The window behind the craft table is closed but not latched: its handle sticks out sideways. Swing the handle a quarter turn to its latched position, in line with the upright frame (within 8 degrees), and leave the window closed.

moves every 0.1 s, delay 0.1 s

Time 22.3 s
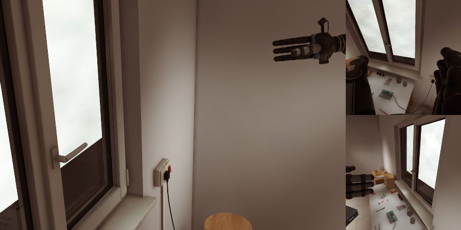C519 R604561599401513492493513599153t500408676i530590678m500590678r470590678e670544489

hold
R494502503500500499500
R484505509500500498500
R471510517500500496500
R459515523501500494500
R452517525502501492500
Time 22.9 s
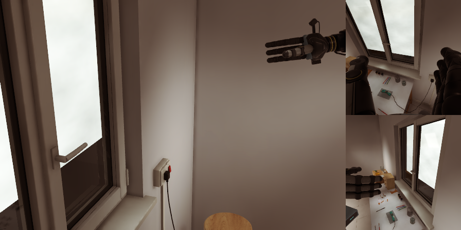C519 R596563603402518491494514599153t500408676i530590678m500590678r470590678e669544492

R449518524502502492500
R449517522502503493500
R449518521502504493500
R448519520503504492500
R447519518504504492500
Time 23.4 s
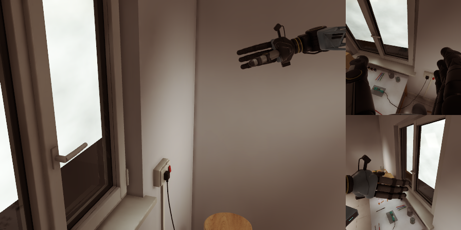C519 R570573615405531495498511599153t500408676i530590678m500590678r470590678e661545505

R447519517504505492500
R447520515504506493500
R447520513505507493500
R446520512506507492500
R446521509506508492500
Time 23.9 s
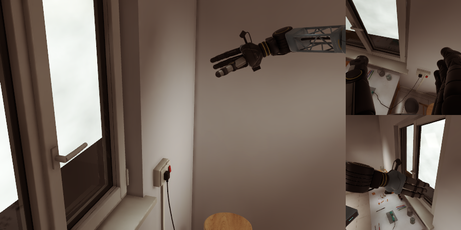C519 R540585624411545505508503600153t500408676i530590678m500590678r470590678e650548516

R446521507507509493500
R446522504508509493500
R445522501509510493500
R446524498510510494500
R448524495511510495500
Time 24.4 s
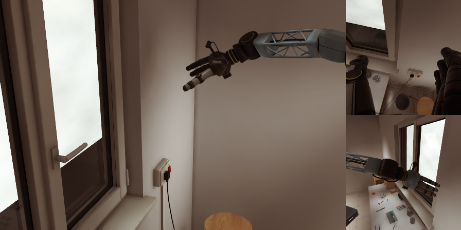C519 R515596627419554522520490597153t500407676i530590678m500590678r470590678e641551518

R453522492511510495500
R458520489510509496500
R463518487510507498500
R468516486510506498500
R473514486509505499500
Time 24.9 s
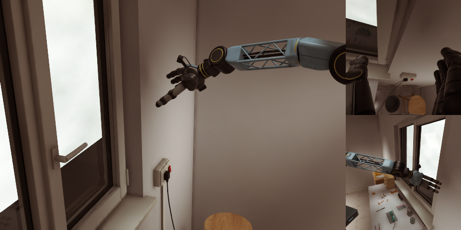C519 R493607623427554542531472591153t500407676i530590678m500590678r470590678e628554515

R476514484509504499500
R478514485508503499500
R479513484508502499500
R481513482508502498500
R483513480508502498500
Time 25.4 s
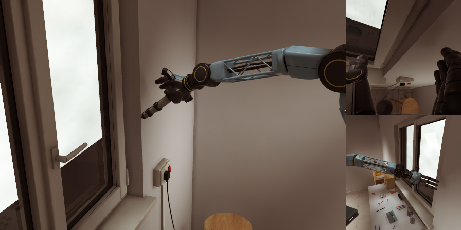C519 R480614615430549553535458584153t500407676i530590678m500590678r470590678e617556507

R483511479508501499500
R484512479508501498500
R485512478508501498500
R485511475509500498500
R487510475509500498500
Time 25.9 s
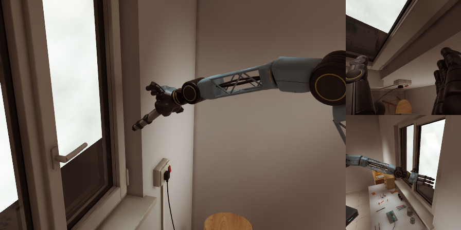C519 R472619604433543560534446577153t500407676i530590678m500590678r470590678e606560493

R488511474509499498500
R488510469510499498500
R489511467511498498500
R487511462513497497500
R487512457515496497500e484522448
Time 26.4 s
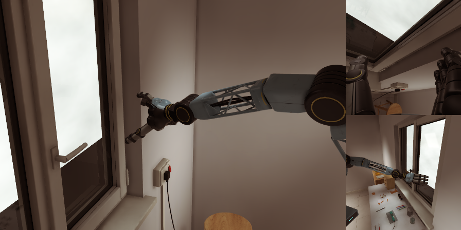C519 R466624589432534565529432567153t500407676i530590678m500590678r470590678e597566473

R485512449517494497500e487523447
R485512446518492497500
R484513446519490497500
R483513446519489497500
R482513446519488497500
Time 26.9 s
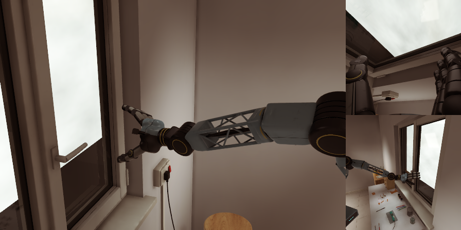C519 R457630563424519563517413546153t500407676i530590678m500590678r470590678e592576449

R482512447519487497500
R482513448518486497500
R481513448518484498500
R481513450517484498500e495514485
R484512458515486498500e496508493
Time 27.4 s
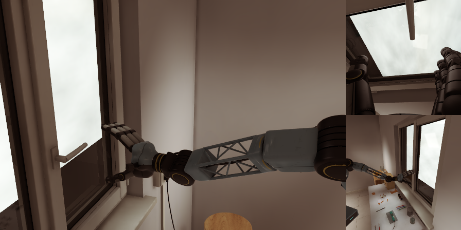C519 R447636535411505546504401517153t500407676i530590678m500590678r470590678e590585435

R487510466512489499500e497500503
R491506476508492499500e498498506
R494504484505494499500
hold
R499500499
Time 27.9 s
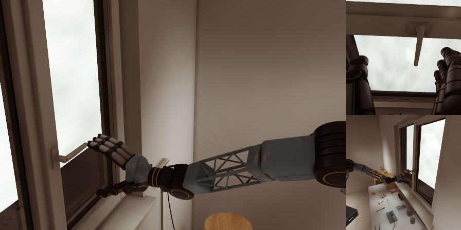C519 R441640520405500533500400500153t500407676i530590678m500590678r470590678e588587433

hold
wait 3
R501499501
R501499501
hold
hold
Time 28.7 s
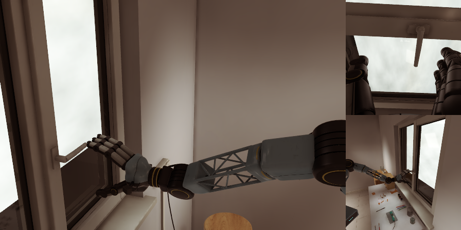C519 R441640520405500532500400500153t500407676i530590678m500590678r470590678e588587434

hold
R494501504
R486503508
R477505512
R473506513
R474506513
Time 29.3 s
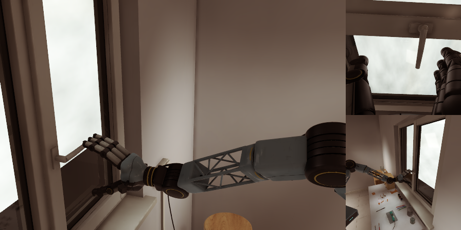C519 R436641523405501532500400500153t500407676i530590678m500590678r470590678e584590437

R476507512
R481508509e483517507
R486508506
R492510503500499501500
R496511501498500501500
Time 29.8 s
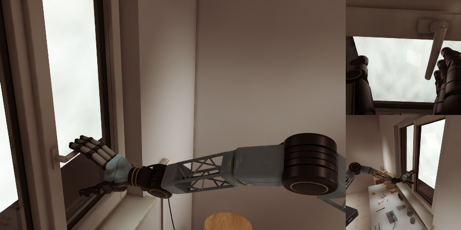C519 R425645528405501532499400500153t500407676i530590678m500590678r470590678e575598441

R497515498495500502500
R497518494492500503500
R496522490487500504500i500496502m500495502r500494503
R496524486484500504500i500493503m500490504r500488505
R495525483481500505500i500489505m500485507r500481509
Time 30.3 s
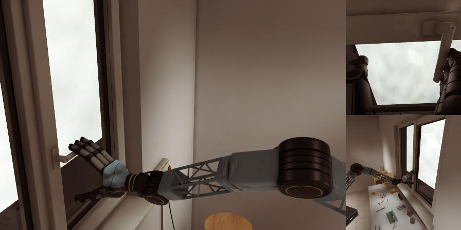C519 R423649527405499532505401510153t500407676i530598675m500601673r470605671e572600443

R493526481480500505500i500487506m500480509r500474512
R491525479478500505500i500485506m500477510r500469514
R491523477478499505500i500482507m500474511r500465515e498501502
R491522476478499505500i500481507m500471511r500462515
R490521474479499505500i500481507m500471511r500460514
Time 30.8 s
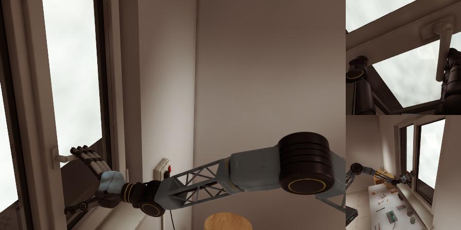C519 R421653519406498533516410541153t500407676i530598675m500602672r470607670e573599444

R489518472478498505500i500481507m500470511r500459514
R488516470478498505500i500481507m500471510r500460513
R487513468478497505500m500471510r500460512
R486512467479497505500i500484506m500472509r500460511
R486509466479496505500m500473508r500461510
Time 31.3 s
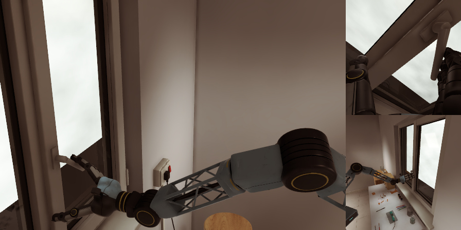C519 R418654511406498535527432568153t500407676i530591678m500593677r470595676e573597446

R485507465479496505500m500474508r500462510
R485503465479495505500
R485501464480495505500i500487504m500475507r500463509e501495506
R485497464480495505500e502495506
R485495464480494505500m500477506r500465509e502494508
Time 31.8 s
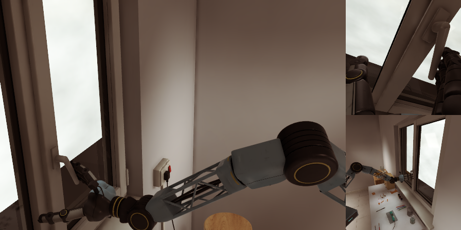C519 R415653502407498536534464587153t500407676i530588679m500589679r470590678e574594448

R485492466481494505500i500488503e502493510
R486491468483495505500i500489503e501494509
R487492470487495505500m500478506r500466508
R488493473491494504500i500490503m500479506
Rr500467508
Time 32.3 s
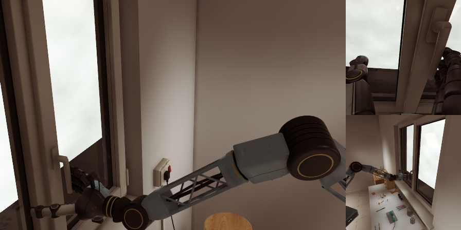C519 R413648495407501537537496593153t500407676i530589678m500589679r470589679e576591450

Ri500490504
Rm500479506r500468508
Ri500490504m500480506
R491498483i500490504
R493498490
R496498500i500490503m500480506r500469508
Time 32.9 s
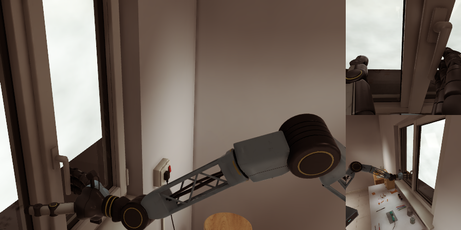C519 R412648494407501536536500593153t500407676i530590678m500589678r470589679e576591451

R499498509i500491503
R502499514i500494502m500485505r500473506
R508500513i500502500m500491503r500480504
R515500512i500508497m500499500r500490502
R526500507i500508497m500513496r500499500e514483505
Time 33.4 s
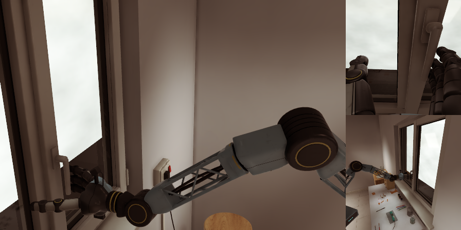C519 R414647499406500533533499594142t500407676i530582681m500573684r470568685e577587457

R536499500i500506497m500517494r500513497e521479499
R544499490m500515495r500523494e527476495
R548499485m500509497r500522494
R549499484i500501500r500516495
R546499484
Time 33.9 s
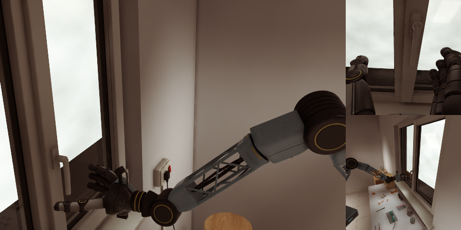C519 R435647497405500532532500595153t500408676i530590678m500590679r470586680e591574457

R536500487
R525501490
R513501494
hold
hold
